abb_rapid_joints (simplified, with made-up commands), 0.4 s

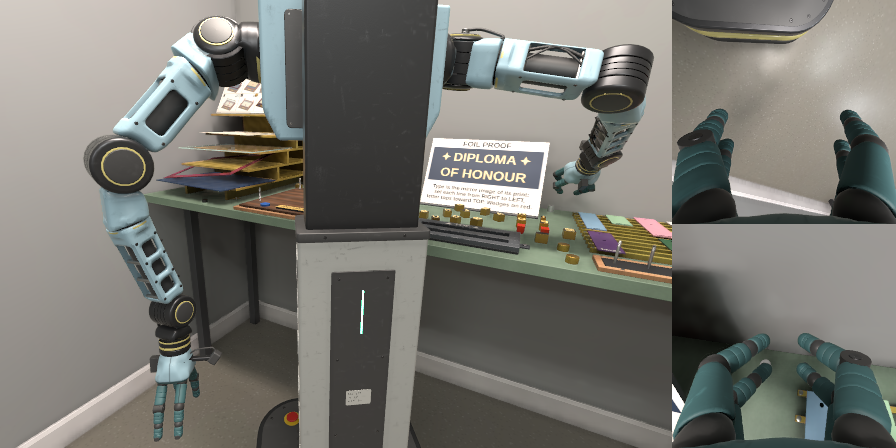R joints 100 125 -125 84 -34 13 -156, 294 -745 889, 76 -36 -55, -43 -90 -1, 28, tips 18 -22 131, 19 22 131, -19 22 131, -19 -22 131. L joints -33 41 -44 67 25 -24 34, -41 357 480, -19 0 -98, -98 0 19, 112, tips 19 66 131, 19 -66 131, -19 -66 131, -19 66 131. Torso joints 702. Base. Camera -666 115 1074, 95 -13 -29, -13 -99 2
T_ROB_R: MoveAbsJ [99.9,125.2,-124.8,83.5,-33.6,13.4,-155.9], v10, fine, tool0;
T_ROB_R: g_MoveTo 27.7;
T_ROB_R: Set_thumb [18.5,-21.9,131.0];
T_ROB_R: Set_index [18.6,22.0,131.0];
T_ROB_R: Set_middle [-18.6,22.1,131.0];
T_ROB_R: Set_ring [-18.6,-21.5,130.8];
T_ROB_L: MoveAbsJ [-33.1,41.2,-44.3,66.6,25.1,-23.5,33.8], v10, fine, tool0;
T_ROB_L: g_MoveTo 111.7;
T_ROB_L: Set_thumb [18.6,66.1,131.1];
T_ROB_L: Set_index [18.6,-66.1,131.0];
T_ROB_L: Set_middle [-18.6,-66.1,131.0];
T_ROB_L: Set_ring [-18.6,66.1,131.0];
Set_torso [702.4];
Set_base [0.0,0.0,0.0];

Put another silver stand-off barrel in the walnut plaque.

T_ROB_R: MoveAbsJ [108.2,123.4,-132.8,80.0,-33.6,10.3,-157.6], v100, fine, tool0;
T_ROB_R: g_MoveTo 28.0;
T_ROB_R: Set_thumb [18.5,-22.1,131.1];
T_ROB_R: Set_index [18.6,21.9,130.6];
T_ROB_R: Set_middle [-18.6,22.3,131.0];
T_ROB_R: Set_ring [-18.6,-21.8,130.8];
T_ROB_L: MoveAbsJ [-33.2,41.2,-44.3,66.6,25.0,-23.5,33.8], v10, fine, tool0;
Set_base [-0.1,0.1,0.0];
